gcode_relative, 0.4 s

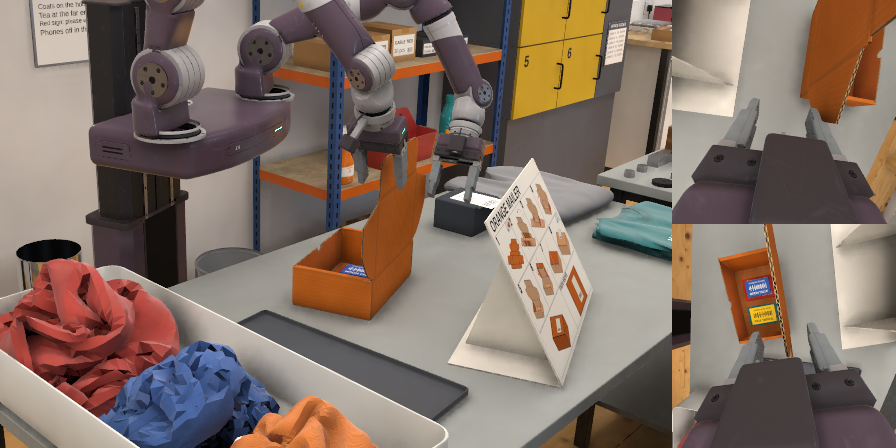R 437 -82 273, 0 38 -93, 100 0 0, 62. L 494 187 172, -1 -57 -82, -100 1 1, 66. Base. Camera 929 -1506 731, -35 87 -34, 92 39 3

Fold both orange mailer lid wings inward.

T1 G91 G1 X0.4 Y-0.4 Z0.3 A-0.1 B0.1 C0.0 S0.0
